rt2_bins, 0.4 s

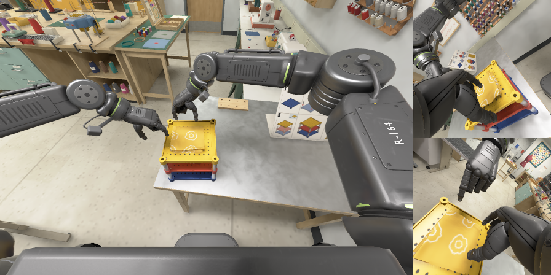R 510 76 267, -8 -9 -99, 14 98 -10, 41, tips 13 3 105, 13 77 106, 6 36 62, -8 34 56, -17 33 50. L 428 169 267, 5 -9 -99, -12 99 -9, 41, tips 13 -3 105, 13 -77 106, 5 -36 62, -8 -34 55, -18 -33 50. Base. Head 0 52. Camera 130 2 641, 61 0 -79, 0 -100 0

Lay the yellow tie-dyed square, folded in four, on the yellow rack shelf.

0 123 90 136 130 125 107 64 128 123 127 128 133 127 128 128 128 128 128 128 128 128 128 125 148 136 132 130 140 69 128 133 127 128 123 127 128 128 128 128 128 128 128 128 128 128 128 128 128 128
